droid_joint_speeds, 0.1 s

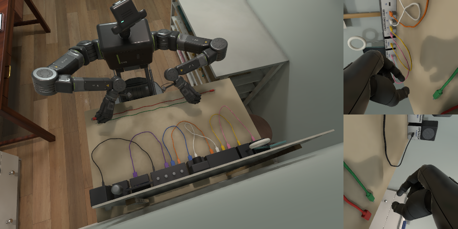R joints 130 31 -114 131 62 -116 74, 452 -233 71, 1 -78 -63, 100 0 1, 5, tips 15 33 125, 15 61 125, 6 44 74, -10 40 66, -22 39 60. L joints 122 56 -107 136 43 -114 53, 458 333 73, 1 78 -63, -100 1 -2, 4, tips 15 -33 124, 15 -61 126, 7 -44 74, -10 -40 66, -22 -39 60. Torso joints 130. Base. Camera 931 -8 997, -40 16 -90, 26 96 6

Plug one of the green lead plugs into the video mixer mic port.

[0.00, -0.01, 0.00, -0.02, 0.00, 0.00, -0.01, 0.95, 0.000, 0.000, 0.000, 0.000, 0.000, 0.000, 0.000, 0.000, 0.000, 0.000, 0.000, 0.000, 0.000, 0.000, 0.000, 0.00, 0.01, -0.01, -0.02, -0.02, 0.02, -0.03, 0.96, 0.000, 0.000, 0.000, 0.000, 0.000, 0.000, 0.000, 0.000, 0.000, 0.000, 0.000, 0.000, 0.000, 0.000, 0.000, -0.001, -0.085, -0.056, 0.14]
